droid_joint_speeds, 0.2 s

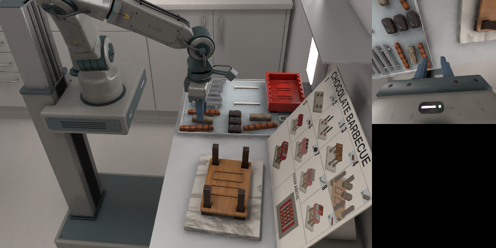R joints -96 -39 -105 118 -45 60 20, 435 -192 987, 0 0 -100, -12 -99 0, 31. Torso joints 523. Base. Camera 521 -1031 1637, -12 76 -63, 99 12 -5

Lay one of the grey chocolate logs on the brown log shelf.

[-0.32, 0.16, -0.07, 0.47, -0.07, -0.40, 0.63, 0.71, 0.000, 0.000, 0.000, 0.00]
